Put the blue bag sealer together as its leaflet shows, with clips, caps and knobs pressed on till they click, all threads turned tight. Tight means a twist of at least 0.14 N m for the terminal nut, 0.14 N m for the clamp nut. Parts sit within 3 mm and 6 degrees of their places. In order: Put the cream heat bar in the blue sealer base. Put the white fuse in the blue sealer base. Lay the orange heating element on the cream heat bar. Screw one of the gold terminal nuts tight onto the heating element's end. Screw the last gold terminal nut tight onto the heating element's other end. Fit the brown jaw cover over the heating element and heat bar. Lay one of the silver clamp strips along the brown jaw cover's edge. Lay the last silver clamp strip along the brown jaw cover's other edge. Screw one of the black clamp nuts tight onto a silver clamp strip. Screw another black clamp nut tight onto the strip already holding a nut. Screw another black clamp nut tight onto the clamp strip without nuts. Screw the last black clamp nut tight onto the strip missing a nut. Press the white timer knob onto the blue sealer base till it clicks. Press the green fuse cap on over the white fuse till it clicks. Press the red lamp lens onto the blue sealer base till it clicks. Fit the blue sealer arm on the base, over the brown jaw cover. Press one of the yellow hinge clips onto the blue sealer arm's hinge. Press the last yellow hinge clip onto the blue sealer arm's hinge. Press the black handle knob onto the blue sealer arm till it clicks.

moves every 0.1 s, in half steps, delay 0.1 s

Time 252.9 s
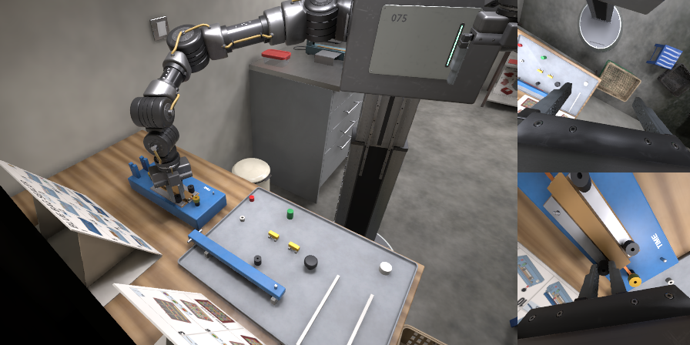C540 R432660410500600500593500538019e448564463 L613565393500600500596500471110e671481369

R501498502499632498500e500502500
R501498502499632498500
R500498500500630500500
R500498500500630500500
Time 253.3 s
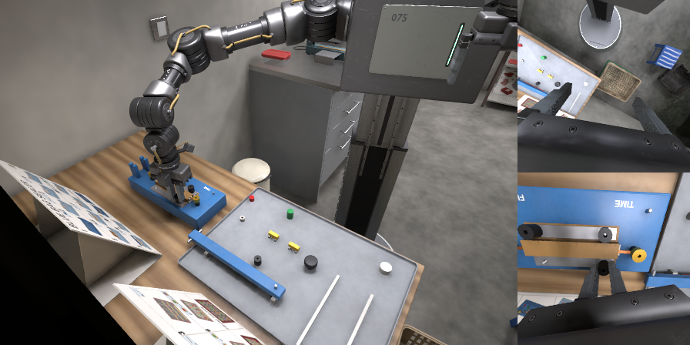C540 R432660410500600500590500456019e448565463 L613565393500600500596500471110e671481369

R500498500499630498500
R500498500499606498510
R500498500500562500507
hold
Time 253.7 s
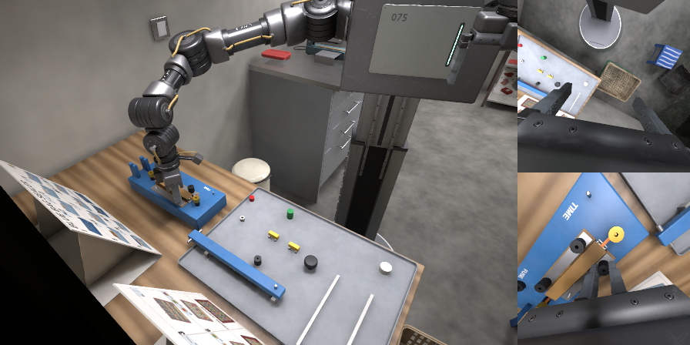C540 R432660410500600500530500405023e448567463 L613565393500600500596500471110e671481369

hold
R501500502500474500500
R501500502500430500500
R500500500500390500500
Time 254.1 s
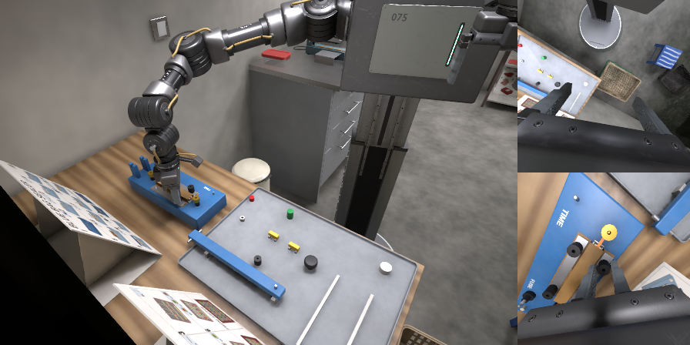C540 R432660410500600500524500403026e448567463 L613565393500600500596500471110e671481369

R502498499500372500500
R502498499500370500500e497486495
R502498499500370500500
R500500500500370500500
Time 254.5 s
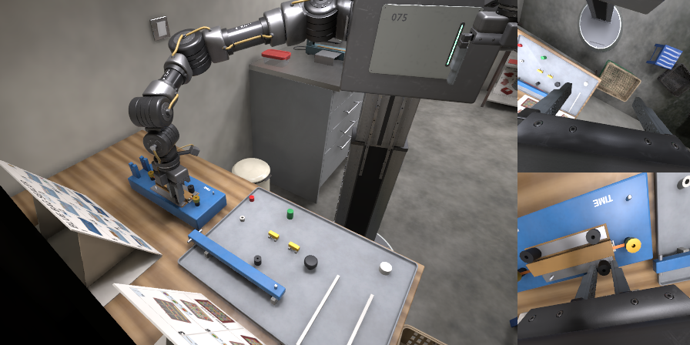C540 R432660410500600500584500446026e448566463 L613565393500600500596500471110e671481369

R500500500500370500500
R501500502500368500500
R501500502500366500500
R499500503500368500500e499486498
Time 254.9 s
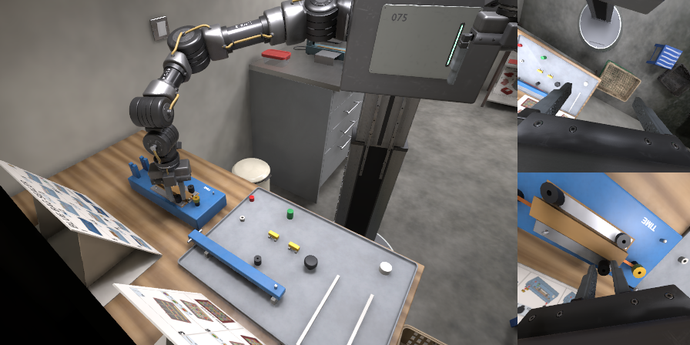C540 R432660410500600500597500526026e448564463 L613565393500600500596500471110e671481369

R500500500500370500500
R499498498498370501500
R500500500499368503500
R500500500499368503500
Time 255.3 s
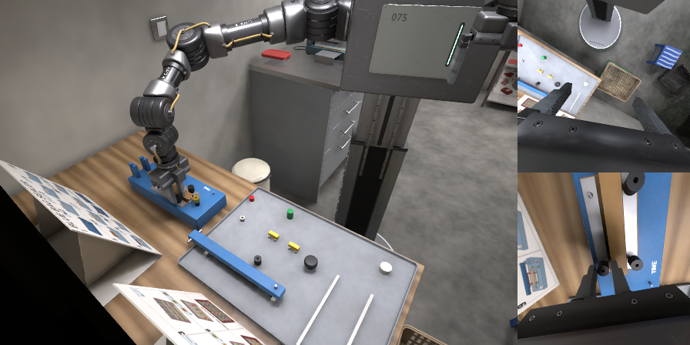C540 R432660410501600500544500590026e448562462 L613565393500600500596500471110e671481369

R500500500500370500500
R500498500500370500500e499482494
R500498500500370500500
R502498499500368500500
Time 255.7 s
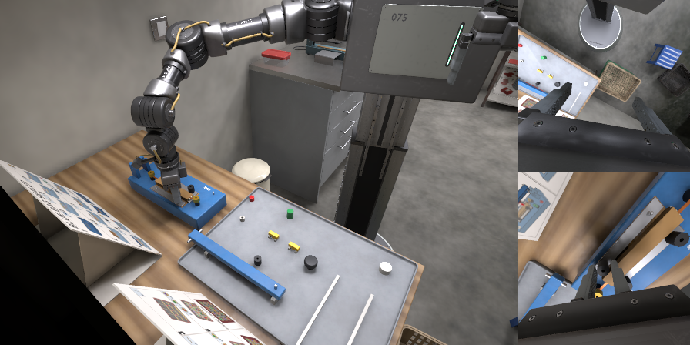C540 R432660411500600500462500593026e447560461 L613565393500600500596500471110e671481369

R500500500500368500500
R500500500500370500500
R500500500498370501500
R500500500498370501500
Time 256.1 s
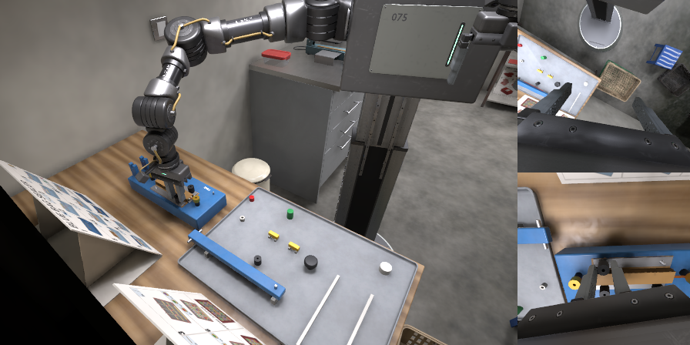C540 R432660410500600500405500532026e447558460 L613565393500600500596500471110e671481369

R500500500500368500500
R500498500500368500500e500486491
R502498499500368500500
R500500500500394500500
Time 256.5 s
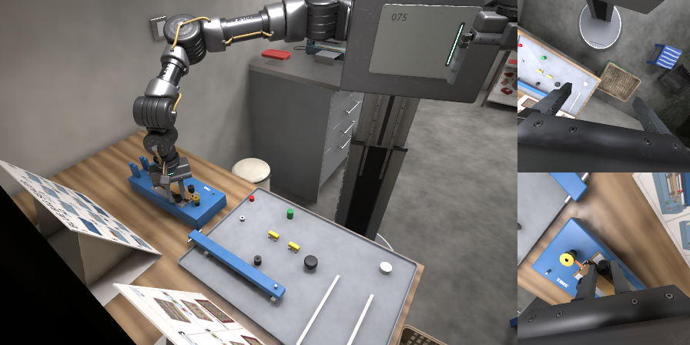C540 R432660410500600500413500451026e447556459 L613565393500600500596500471110e671481369

R500500500500440500500
R500500500
hold
hold
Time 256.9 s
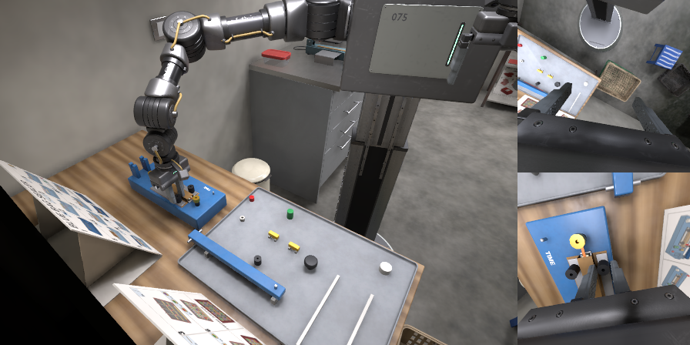C540 R432660410500600500446500416026e447555458 L613565393500600500596500471110e671481369

R500500500500500500489
hold
hold
R500500500500500500492
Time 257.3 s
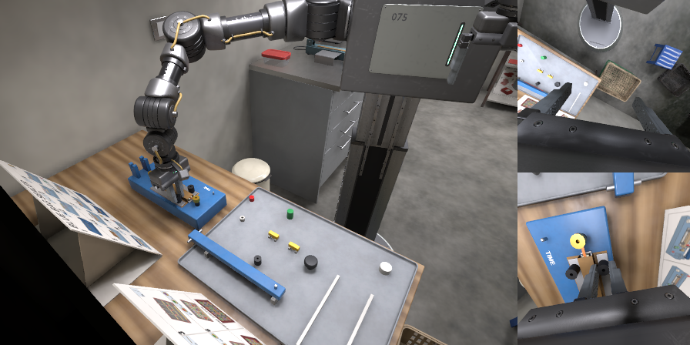C540 R432660410500600500446500416020e447555458 L613565393500600500596500471110e671481369

R500500500500526500500
R500500500500572500500
R500500500500610500500
R500500500500628500500
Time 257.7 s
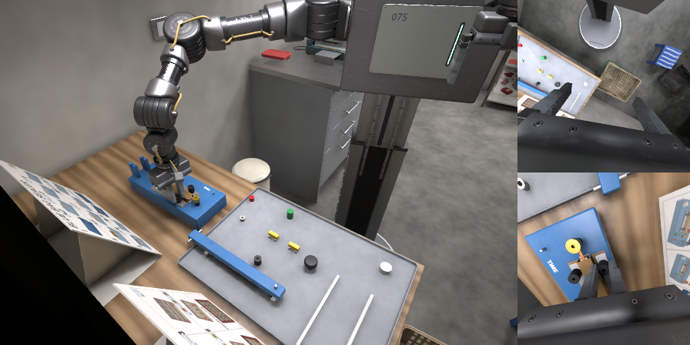C540 R432660410500600500425500434019e447556459 L613565393500600500596500471110e671481369

R500498500500630500500e499504503
R500498500500630500500
R500498500500632500500
R500498500500632500500
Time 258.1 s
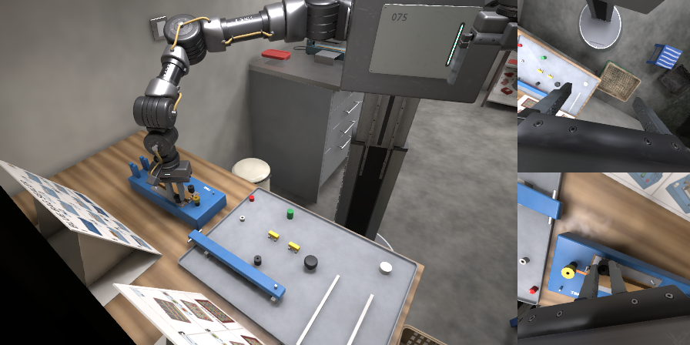C540 R432660410500600500401500511019e447557460 L613565393500600500596500471110e671481369

R498498501500630500500
R498498501500632500500
R498498501500632500500
R498498501500632500500
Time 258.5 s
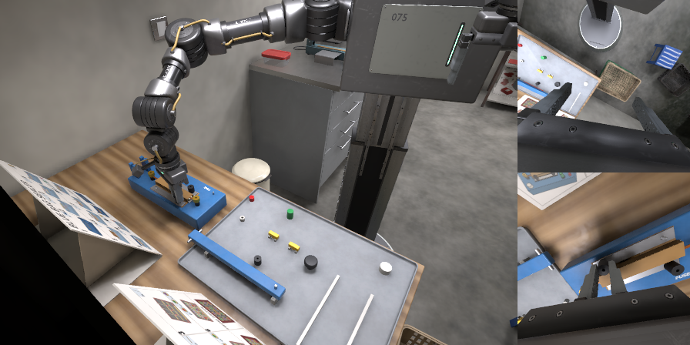C540 R432660410500600500443500582019e447560461 L613565393500600500596500471110e671481369

R498498501500630500500
R498498501500632500500e500504500
R498498501500632500500
R499498503500632500500
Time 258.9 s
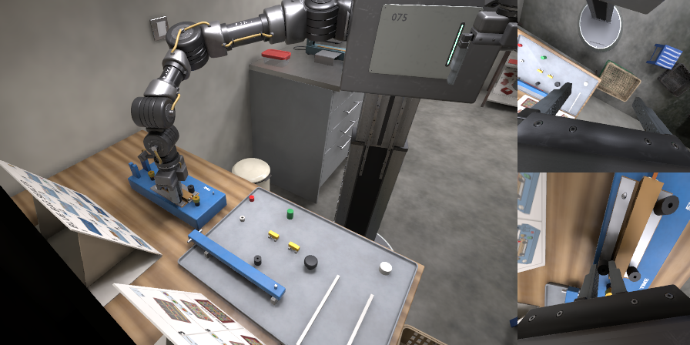C540 R432660410500600500524500597019e448562462 L613565393500600500596500471110e671481369

R499498503500632500500
R499498503500632500500
R499498503500632500500
R499498503500632500500
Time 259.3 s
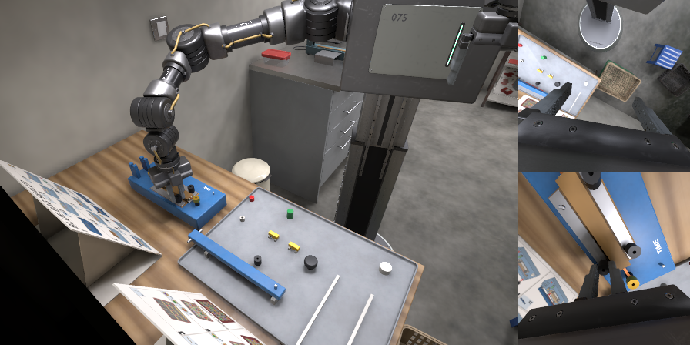C540 R432660410500600500588500547019e448563462 L613565393500600500596500471110e671481369

R501498502500632500500
R501498502499632498500e500506500
R501498502499632498500
R501498502499632498500
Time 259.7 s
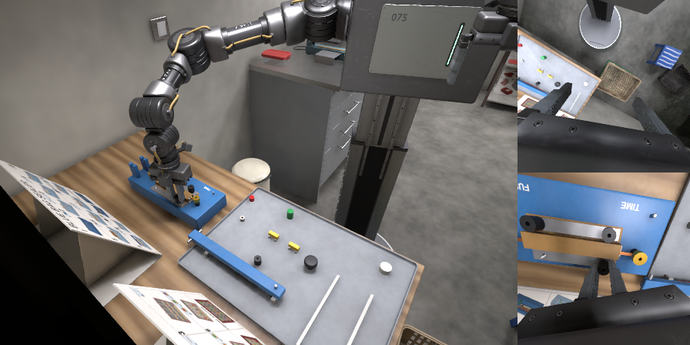C540 R432660410500600500593500464019e448565463 L613565393500600500596500471110e671481369

R501498502500632500500
R501498502500630500500
R501498502500606500510
R501498502500560500507
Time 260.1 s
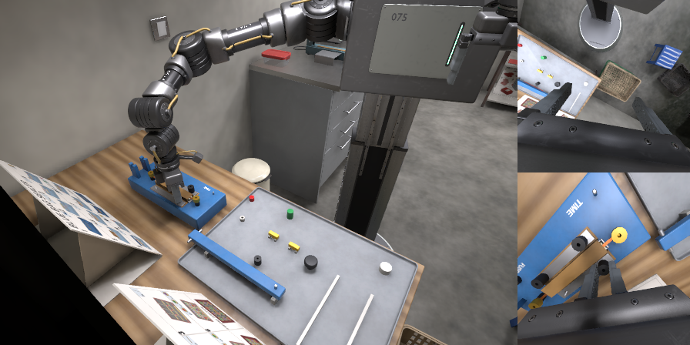C540 R432660410500600500536500407019e448567463 L613565393500600500596500471110e671481369

hold
hold
R502500499499474498500
R502500499500430500500e497488499
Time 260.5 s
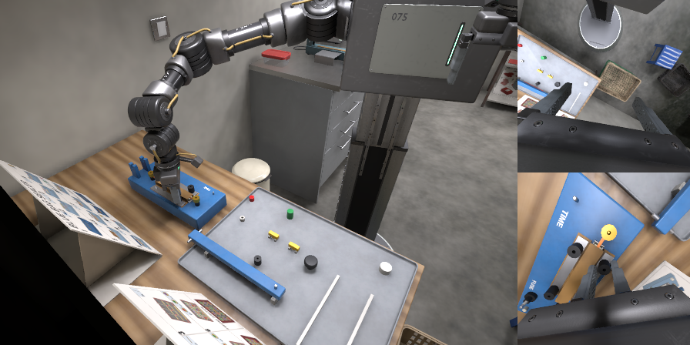C540 R432660410500600500520500402026e449568464 L613565393500600500596500471110e671481369

R500500500500390500500
R500498500500372500500
R500498500500370500500
R500498500500368500500
